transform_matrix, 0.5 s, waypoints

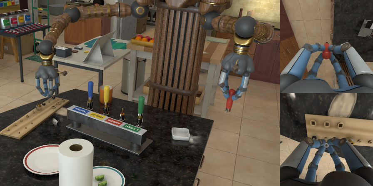R 721 -504 73, 0 0 -100, 84 -54 0, 14, tips 0 -17 178, 17 0 179, 0 17 179, -16 0 179. L 795 527 361, 0 0 -100, 74 -68 0, 22, tips 0 21 178, 21 1 179, 0 -20 178, -21 0 178. Base. Camera 2074 653 860, -85 -36 -40, -42 90 8
right matrix: 0.544 0.839 -0.004 0.721 0.839 -0.544 -0.004 -0.504 -0.006 -0.001 -1.000 0.073; gripper: 0.014; thumb: 0.000 -0.017 0.178; index: 0.017 0.000 0.179; middle: 0.000 0.017 0.179; ring: -0.016 0.000 0.179
left matrix: 0.675 0.738 0.001 0.795 0.738 -0.675 0.000 0.527 0.000 0.001 -1.000 0.361; gripper: 0.022; thumb: 0.000 0.021 0.178; index: 0.021 0.001 0.179; middle: 0.000 -0.020 0.178; ring: -0.021 0.000 0.178
base: 0.000 0.000 0.000

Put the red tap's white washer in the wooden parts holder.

right matrix: 0.544 0.839 -0.004 0.719 0.839 -0.544 -0.004 -0.503 -0.006 -0.001 -1.000 0.061; gripper: 0.000; thumb: 0.000 -0.010 0.175; index: 0.004 0.000 0.172; middle: -0.001 0.006 0.173; ring: -0.003 0.000 0.172
left matrix: 0.675 0.738 0.001 0.795 0.738 -0.675 -0.001 0.527 0.000 0.001 -1.000 0.361; gripper: 0.007; thumb: -0.002 0.008 0.171; index: 0.006 0.000 0.171; middle: 0.001 0.001 0.166; ring: -0.008 0.000 0.172
